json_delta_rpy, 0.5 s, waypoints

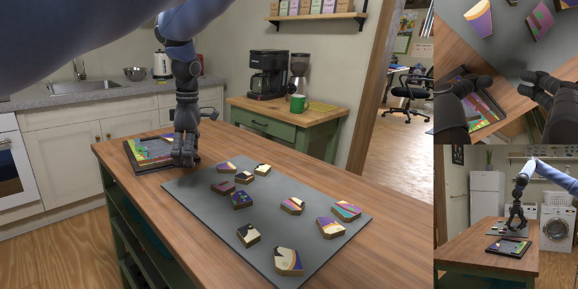R 640 -13 59, -2 -1 -100, -75 -66 2, 46, tips 0 -35 159, 15 34 160, -15 34 160. Base. Camera 259 -584 403, 60 70 -39, 76 -65 0

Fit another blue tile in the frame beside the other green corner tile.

{"arm": {"position": {"x": 25.4, "y": -108.9, "z": -9.1}, "rotation": {"roll": -0.4, "pitch": -0.1, "yaw": -29.6}, "thumb": {"thumb_x": 0.0, "thumb_y": -0.2, "thumb_z": 0.0}, "index": {"index_x": 0.0, "index_y": 0.1, "index_z": -0.1}, "middle": {"middle_x": 0.0, "middle_y": 0.3, "middle_z": -0.1}}, "base": {"forward": -0.1, "left": 0.0, "turn_left": 0.0}}
